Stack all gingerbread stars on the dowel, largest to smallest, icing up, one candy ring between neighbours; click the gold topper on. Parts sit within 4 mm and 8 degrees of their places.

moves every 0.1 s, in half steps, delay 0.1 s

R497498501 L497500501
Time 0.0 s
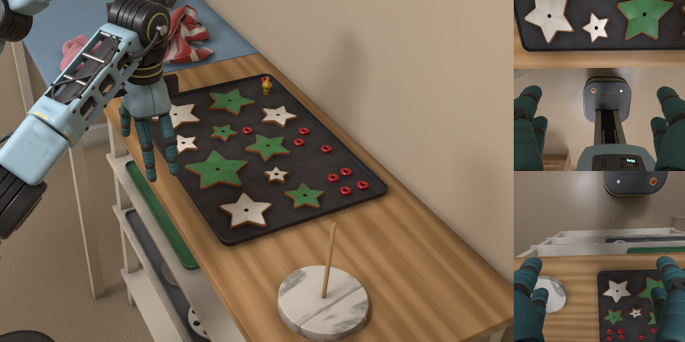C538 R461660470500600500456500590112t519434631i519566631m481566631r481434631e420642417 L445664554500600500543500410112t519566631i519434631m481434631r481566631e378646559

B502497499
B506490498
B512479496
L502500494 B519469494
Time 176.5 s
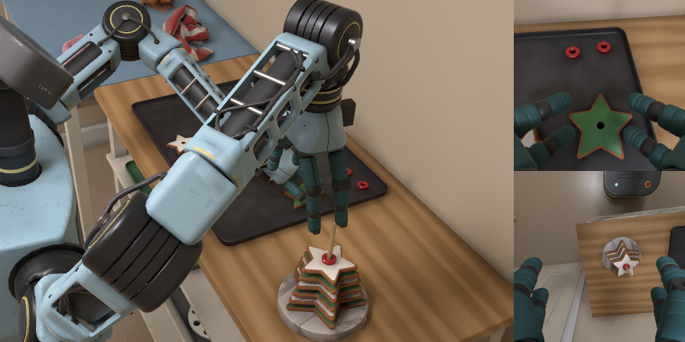C538 R520636417500600500464500593112t519434631i519566631m481566631r481434631e474618368 L536716522569567527536500407048t519532616i519468616m481468615r481532615e442647550

hold
L498498499
L500498497
hold
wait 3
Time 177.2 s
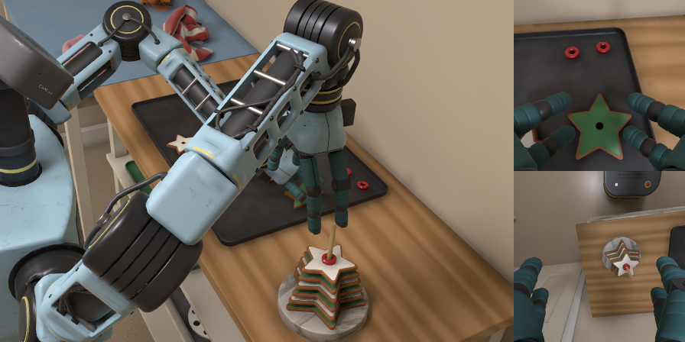C538 R520636417500600500464500593112t519434631i519566631m481566631r481434631e474618368 L536716522569567527536500407048t519532616i519468616m481468615r481532615e442647549

L497518500
L498534499
L498544499
L498540499
L496526499
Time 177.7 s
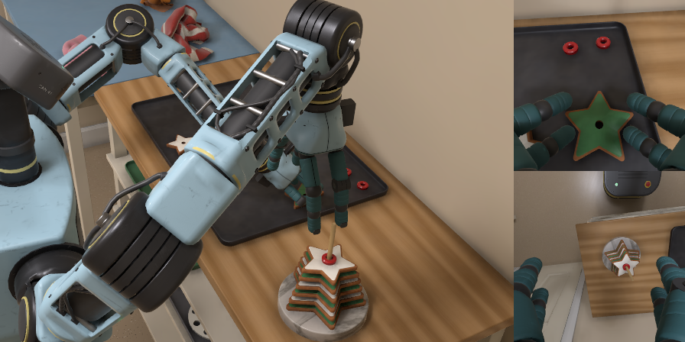C538 R520636417500600500464500593112t519434631i519566631m481566631r481434631e474618368 L536720522569567527536501407048t519532616i519468616m481468615r481532615e443649549

hold
hold
hold
hold
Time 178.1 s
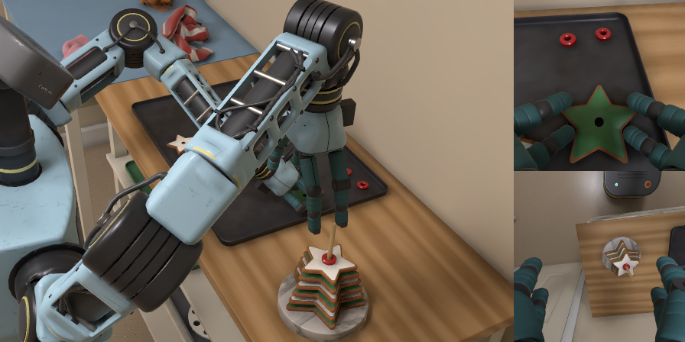C538 R520636417500600500464500593112t519434631i519566631m481566631r481434631e474618368 L536723522569567527536500407048t519532616i519468616m481468615r481532615e444651549

hold
L499502502t500490494i500510494m500510494r500490494
L502502501
Li500509494m500499500r500501500e502512504
Lt500503502i500498502m500503500r500497500
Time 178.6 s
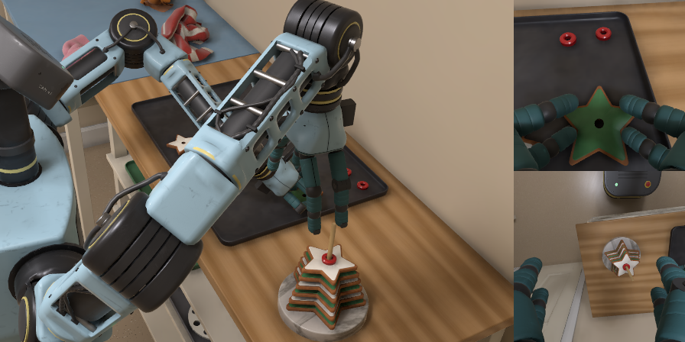C538 R520636417500600500464500593112t519434631i519566631m481566631r481434631e474618368 L536724522569567527536500407032t519523611i519476611m481470614r481530614e444651549

Lt500503503i500499503m500506499r500494499
L499500502t500501501i500502501m500511496r500489496
Li500505499
Lt500498499
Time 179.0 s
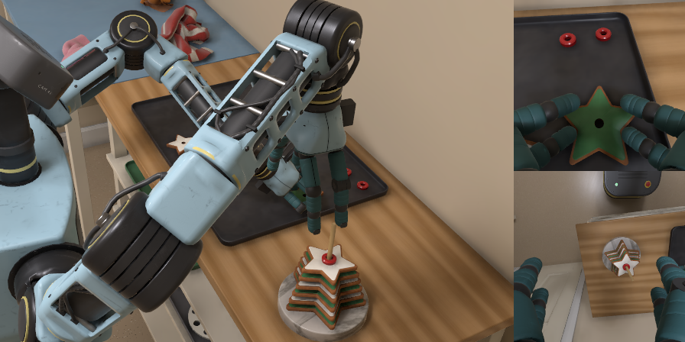C538 R520636417500600500464500593112t519434631i519566631m481566631r481434631e474618368 L536723522569567527536500407033t519525612i519476612m481470614r481530614e444652550

Li500502499
hold
L498498499
L498478499
L498452499498502499500
L499414502498506499500
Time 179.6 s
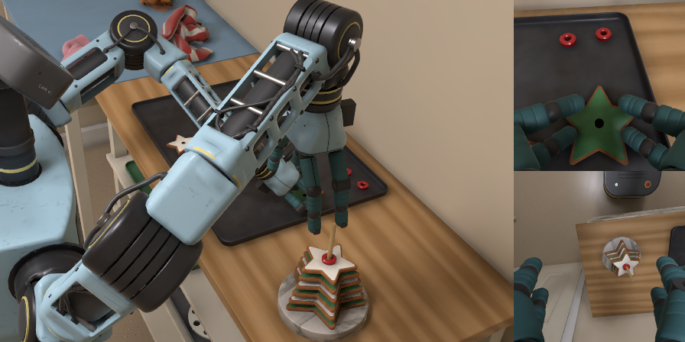C538 R520636417500600500464500593112t519434631i519566631m481566631r481434631e474618368 L536723522569567527536501407028t519524612i519479611m481470614r481530614e444652550

L497382500500512500500e460448507
L498360499500516500500e452442507
L499352492500520500500e452444504
L501360466500524500500
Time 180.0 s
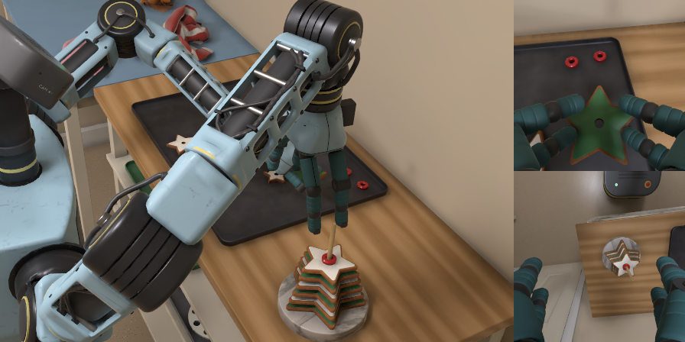C538 R520636417500600500464500593112t519434631i519566631m481566631r481434631e474618368 L536708522570567523531500405028t519524612i519479611m481470614r481530614e438645551

L502374434500526500500
L502396401500526500500
L503416377500528500500
L502432361500528500500e530468447
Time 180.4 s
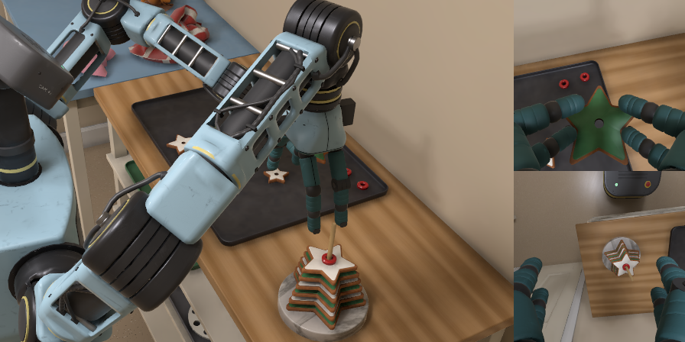C538 R520636417500600500464500593112t519434631i519566631m481566631r481434631e474618368 L537687514573567514519500402028t519524612i519479611m481470614r481530614e434638550

L503440357498528499500e535470441
L503444354498528499500
L501446356498528499500
L503456354500528500500
